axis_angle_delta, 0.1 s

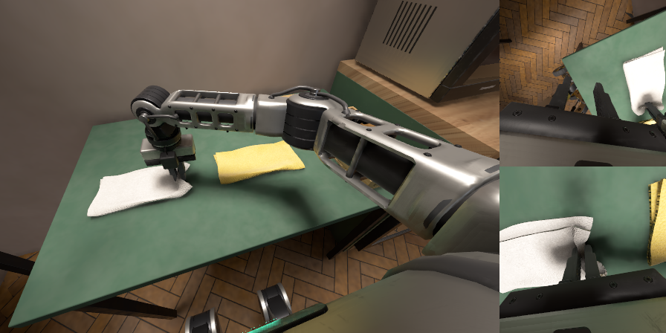R 472 68 20, 1 6 -100, -7 -100 -6, 8. L 300 340 172, 0 0 -100, 80 -60 0, 40. Base. Head -17 49. Camera 115 -24 414, 63 -20 -75, -30 -95 0

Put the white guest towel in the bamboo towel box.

right position: 0.0 0.7 2.6; rotation: -1.00 0.06 -0.01 1.0; gripper: 0.4
left position: 0.0 0.0 0.0
base: 0.0 0.0 0.0
